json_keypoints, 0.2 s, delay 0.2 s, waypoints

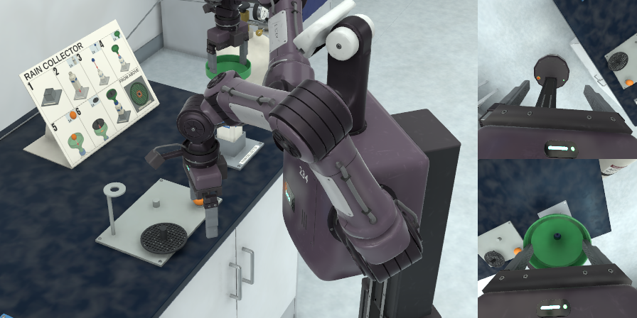R 45 -785 281, 0 1 -100, -90 -44 0, 99. L 302 -63 379, 0 0 -100, 0 -100 0, 110. Base. Camera 572 1089 1319, -23 -79 -57, -96 29 -1
{"right": {"points": [44.4, -786.0, 400.8, 98.2, -759.0, 281.1, -9.1, -811.3, 280.6]}, "left": {"points": [301.8, -63.3, 499.3, 301.5, -127.8, 379.0, 301.7, 2.2, 379.5]}, "base": [0.0, 0.0, 0.000]}

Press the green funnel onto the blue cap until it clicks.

{"right": {"points": [44.1, -783.6, 406.2, 99.4, -757.0, 286.1, -11.5, -810.3, 286.3]}, "left": {"points": [301.6, -60.2, 499.6, 301.4, -125.0, 379.5, 301.6, 5.0, 379.7]}, "base": [0.4, 0.1, 0.000]}
